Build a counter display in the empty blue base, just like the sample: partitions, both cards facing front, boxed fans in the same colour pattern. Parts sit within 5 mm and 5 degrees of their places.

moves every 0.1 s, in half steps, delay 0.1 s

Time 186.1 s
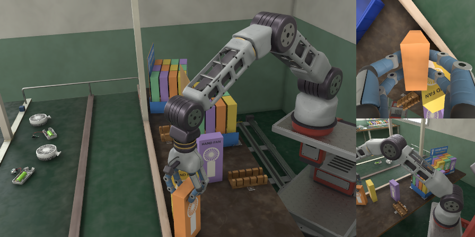C528 R503662440500600500416500554034t518475646i518525646m482525646r482475646e571568501

R500390500
R500382500
R500384500
R502384506
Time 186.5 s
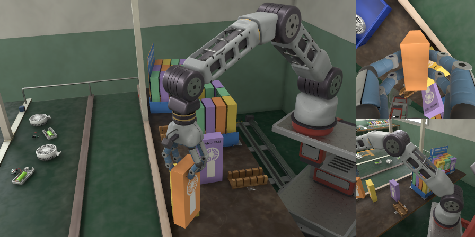C528 R503640440499600500416500554034t518475646i518525646m482525646r482475646e574563504

R505388516500498500500
R517398539500494500500
R529414560502492498500
R539434583502488498500
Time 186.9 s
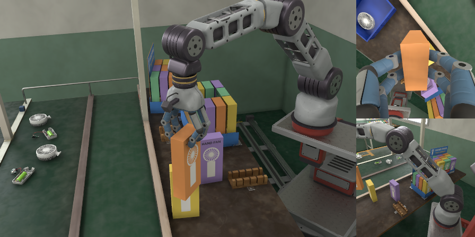C528 R506617446499600500414500551034t518475646i518525646m482525646r482475646e579555510

R544460595500486500500
R546472605500486500500
R542480607500486500500
R537486607502484500500
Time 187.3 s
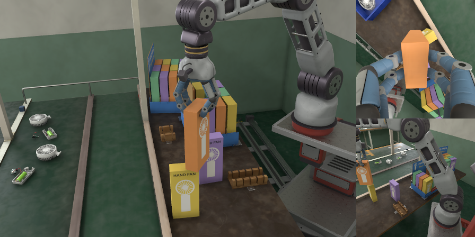C528 R514609466500600499410500543034t518475646i518525646m482525646r482475646e592540526

R533488612502484500500
R525494612502486498500
R517498615500486498500
R511502615500484500500
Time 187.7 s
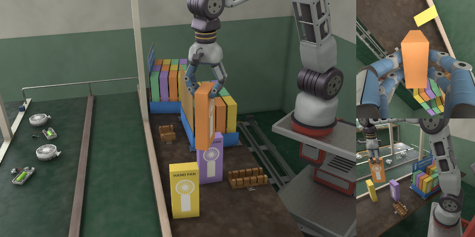C528 R520607489500600500405500533034t518475646i518525646m482525646r482475646e603533540

R507502616502484500500
R505504614502486500500
R503506614502486500500
R503506616502486500500
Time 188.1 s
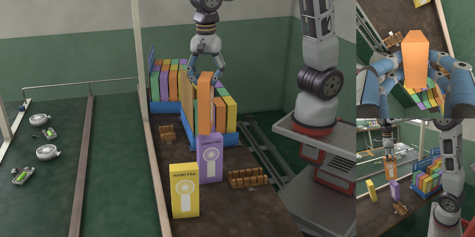C528 R521608513500600499402500522034t518475646i518525646m482525646r482475646e610529549

R503508616502484500500
R505506616500484500500
R505504614500486500500
R503506614502486500500
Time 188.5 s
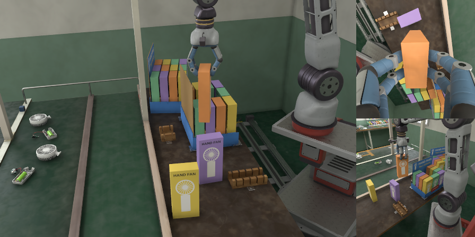C528 R522609538500600499401500511034t518475646i518525646m482525646r482475646e615528555

R503506614502486500500
R503506614502486500500
R503504616502486500500
R503504616502484500500
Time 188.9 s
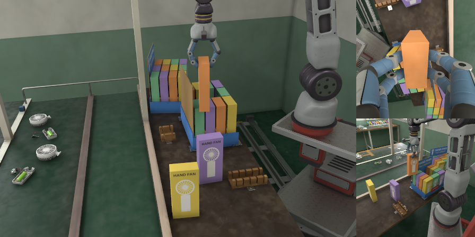C528 R522611562500600499400500501034t518475646i518525646m482525646r482475646e616528559

R503506614502484500500
R503506614502486500500
R503506612502486500500
R504504598502488500500
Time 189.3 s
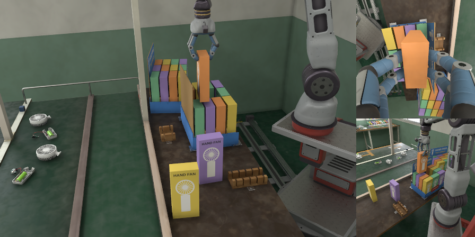C528 R523612586500600499401500490034t518475646i518525646m482525646r482475646e612529564

R502504574502490500500
R501500542
hold
R500500500
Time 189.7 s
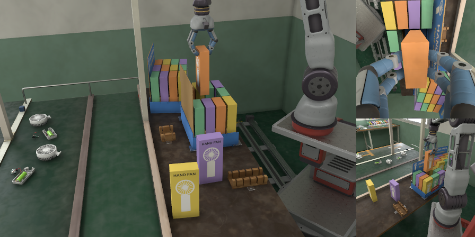C528 R523613600500600499401500484034t518475646i518525646m482525646r482475646e610529566

hold
hold
hold
R500520500
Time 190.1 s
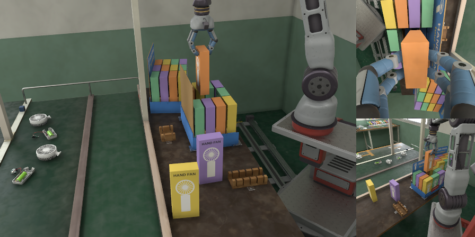C528 R523613600500600500401500484034t518475646i518525646m482525646r482475646e610529566

R498546498
R498572498
R500584498
R502590500
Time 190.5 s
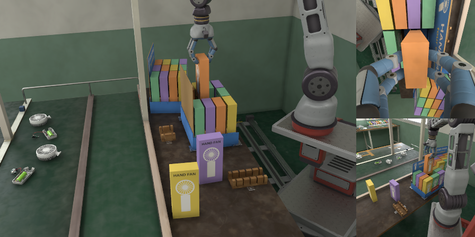C528 R523626599500600500401500484034t518475646i518525646m482525646r482475646e607530568

R500588500
R500568500
R500548500
R502532500
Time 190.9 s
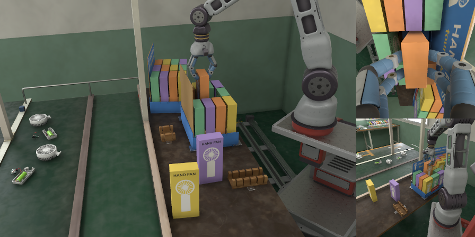C528 R523641599500600500401500484034t518475646i518525646m482525646r482475646e601532570

R500528500
R500514500
R500504500
hold
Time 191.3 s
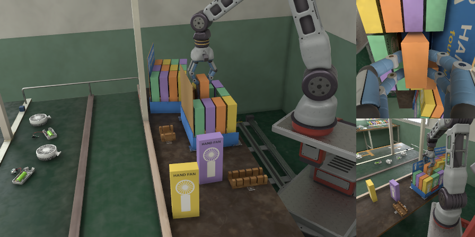C528 R523645599500600500401500484034t518475646i518525646m482525646r482475646e600533570

hold
R500522500
R500546500
R500566500
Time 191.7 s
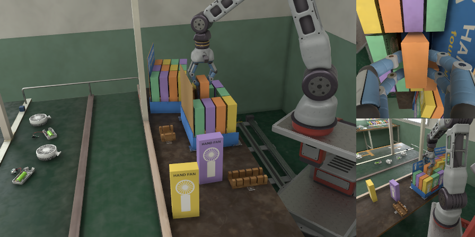C528 R523650599500600500401500484034t518475646i518525646m482525646r482475646e597534571

R500570500
R500564498
R502548498
R500524500
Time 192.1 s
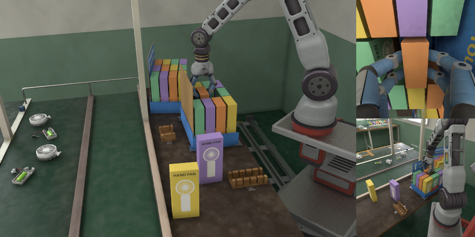C528 R523663599500600500401500484034t518475646i518525646m482525646r482475646e590537574

hold
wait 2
R500502500t500507498i500490497m500490497r500510497
R500506500t500500499i500499500m500499500r500501500
Rt500499500i500501500m500501500r500499500
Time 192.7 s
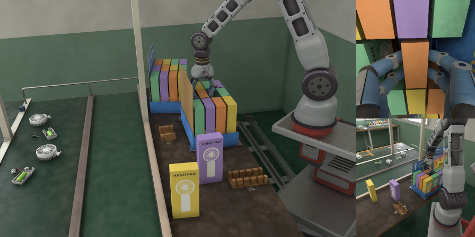C528 R523664599500600500401500484035t518475646i518525646m482525646r482475646e589538574

hold
Rt500499500i500501500m500501500r500500499
Rr500499500
Rt500496500i500505500m500505500r500495500
R500496500t500492500i500508500m500509500r500491500
R502470496t500490500i500511500m500511500r500489500
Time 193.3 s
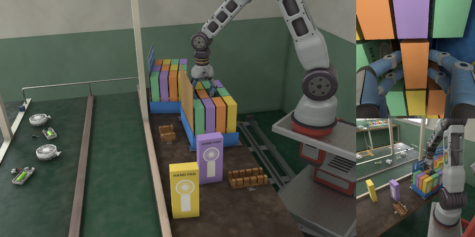C528 R523664599500600500401500484044t518470646i518530646m482530647r482470646e590537574

R505442490t500489500i500511500m500511500r500489500
R518428469t500489500i500512500m500511500r500489500
R530432446502498500500t500489500i500512500m500511500r500489500
R540456423t500489500i500512500m500512500r500489500
